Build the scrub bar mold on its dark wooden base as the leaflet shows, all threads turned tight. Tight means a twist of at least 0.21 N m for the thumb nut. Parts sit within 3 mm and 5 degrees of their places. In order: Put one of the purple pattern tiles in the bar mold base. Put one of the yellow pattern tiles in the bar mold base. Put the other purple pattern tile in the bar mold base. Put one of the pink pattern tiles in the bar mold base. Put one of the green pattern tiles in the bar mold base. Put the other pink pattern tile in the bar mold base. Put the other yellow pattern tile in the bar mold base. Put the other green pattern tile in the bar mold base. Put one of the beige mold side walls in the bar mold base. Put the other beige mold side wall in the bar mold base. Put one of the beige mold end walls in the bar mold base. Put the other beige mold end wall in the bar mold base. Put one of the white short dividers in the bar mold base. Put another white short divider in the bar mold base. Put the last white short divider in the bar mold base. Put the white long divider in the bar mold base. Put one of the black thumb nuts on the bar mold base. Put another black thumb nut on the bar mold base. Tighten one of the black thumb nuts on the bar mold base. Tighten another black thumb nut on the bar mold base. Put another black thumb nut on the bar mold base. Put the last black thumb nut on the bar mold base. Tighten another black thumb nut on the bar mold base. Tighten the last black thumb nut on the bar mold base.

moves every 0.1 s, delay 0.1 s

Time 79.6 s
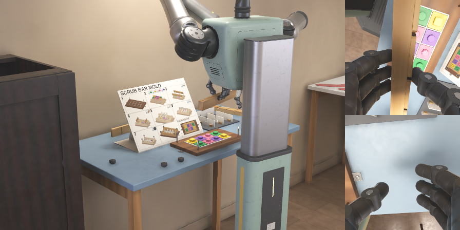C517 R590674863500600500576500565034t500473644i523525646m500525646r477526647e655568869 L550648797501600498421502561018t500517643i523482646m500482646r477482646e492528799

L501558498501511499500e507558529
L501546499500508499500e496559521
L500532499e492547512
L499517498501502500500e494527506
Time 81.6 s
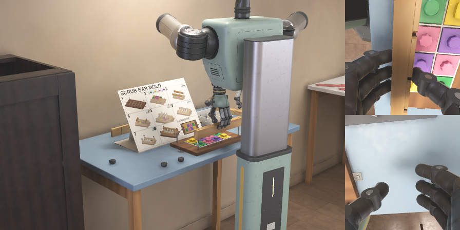C517 R590674863500600500576500565034t500473644i523525646m500525646r477526647e655568869 L551679797501600497434503575017t500517643i523482646m500482646r477482646e492566813

L499499499
L493499500
L495499501
L501499502
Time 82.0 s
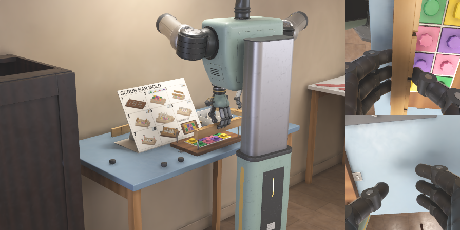C517 R590674863500600500576500565034t500473644i523525646m500525646r477526647e655568869 L550679797501600497434503575018t500518643i523482646m500482646r477482646e491565813

L503499497
L502499491
L503500494
L503500500
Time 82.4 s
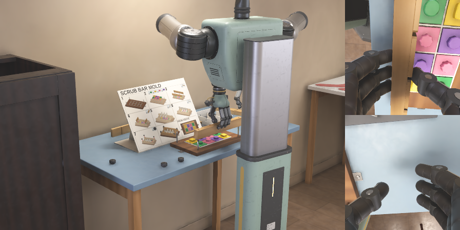C517 R590674863500600500576500565034t500473644i523525646m500525646r477526647e655568869 L551679796501600497434503575018t500518643i523482646m500482646r477482646e492566813

L498499502
L493500502
L496500503
L501500503
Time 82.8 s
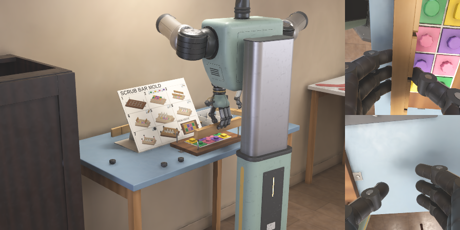C517 R590674863500600500576500565034t500473644i523525646m500525646r477526647e655568869 L550679797501600497434503575018t500518643i523482646m500482646r477483646e491566813

L502500497
L502500493
L500502494
L500503500
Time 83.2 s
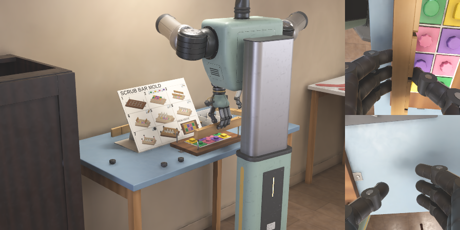C517 R590674863500600500576500565034t500473644i523525646m500525646r477526647e655568869 L551679796501600497434503575018t500518644i523482646m500482646r477483646e492566813

hold
hold
hold
hold
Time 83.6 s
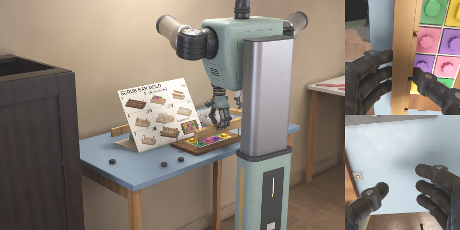C517 R590674863500600500576500565034t500473644i523525646m500525646r477526647e655568869 L551680797501600497434503575018t500518644i523482645m500482646r477483646e492567813

hold
L502502499
L503504499
L499504499
L496502500
L497501501
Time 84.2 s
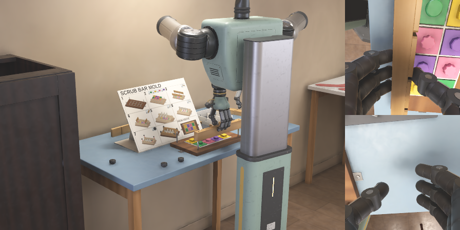C517 R590674863500600500576500565034t500473644i523525646m500525646r477526647e655568869 L551682797501600497434503575018t500518644i523482645m500482646r477483646e491568813

L500501502
L500502499
L500501496e497509500
L500502497e496511500
